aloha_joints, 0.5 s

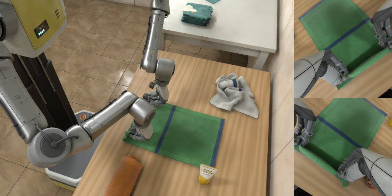R joints 45 38 -74 99 63 -75 72, 482 -110 44, -70 9 -71, 71 1 -71, 0, tips 17 42 135, 26 56 136, 9 56 136, -11 51 131. L joints 72 32 -108 95 81 -50 76, 493 67 43, -71 -1 -71, -71 9 70, 0, tips 17 -41 135, 27 -56 136, 7 -54 137, -11 -51 131. Torso joints 863. Base. Camera 742 -630 990, -22 59 -78, 95 31 -3
[1.252, 0.555, -1.889, 1.653, 1.410, -0.875, 1.328, 0.00, 0.017, -0.041, 0.135, 0.027, -0.056, 0.136, 0.007, -0.054, 0.137, -0.011, -0.051, 0.131, 0.793, 0.662, -1.299, 1.732, 1.106, -1.315, 1.250, 0.00, 0.017, 0.042, 0.135, 0.026, 0.056, 0.136, 0.009, 0.056, 0.136, -0.011, 0.051, 0.131, 0.863, 0.000, 0.000, 0.000]

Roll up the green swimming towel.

[1.256, 0.525, -1.889, 1.580, 1.511, -0.879, 1.232, 0.00, 0.023, -0.085, 0.110, 0.019, -0.031, 0.123, 0.005, -0.038, 0.127, -0.011, -0.051, 0.131, 0.807, 0.638, -1.295, 1.668, 1.157, -1.322, 1.204, 0.00, 0.024, 0.089, 0.109, 0.018, 0.029, 0.122, 0.006, 0.042, 0.128, -0.011, 0.051, 0.131, 0.863, 0.000, 0.000, 0.000]
